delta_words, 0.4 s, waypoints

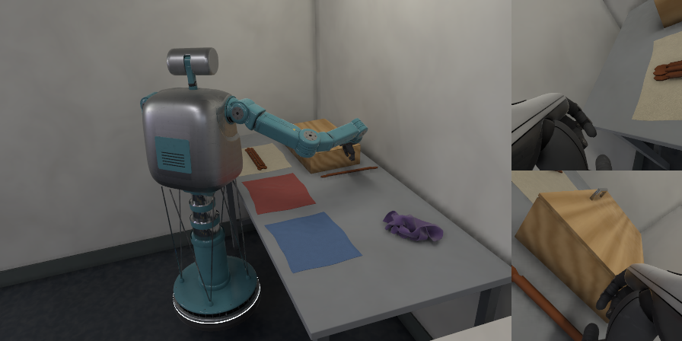R 379 881 1834, 11 99 2, -19 0 98, 13, tips 17 27 105, 18 65 106, 6 44 74. L -334 850 2171, 0 100 0, -38 0 -92, 17, tips 17 -24 106, 17 -69 107, 7 -43 74. Base. Camera 963, -4 44 90, 100 8 0

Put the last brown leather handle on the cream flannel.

R right 6 down 49 away 8 ccw 1 open 4t500498501i499505501m500500501 L right 0 close 1t500500500i500500500m500500500 B500500500
